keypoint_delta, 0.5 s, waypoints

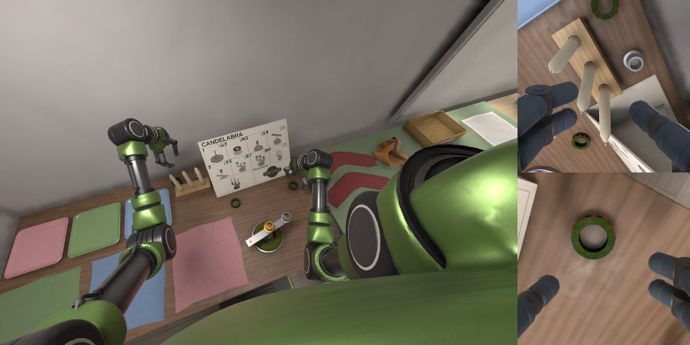R 178 799 450, 3 100 -2, 76 -4 -65, 69, tips 0 -44 145, 12 42 147, -12 43 147. L -364 648 473, 7 100 0, 26 -2 96, 39, tips 0 28 146, 12 -28 147, -12 -28 147. Base. Head -20 58. Camera 889, 0 85 53, 100 0 0

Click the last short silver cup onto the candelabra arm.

R503532515497501503504501497t500500500i500500500m500500500 L521537550501500503498500494t500500500i500500500m500500500 B499500500 E499500
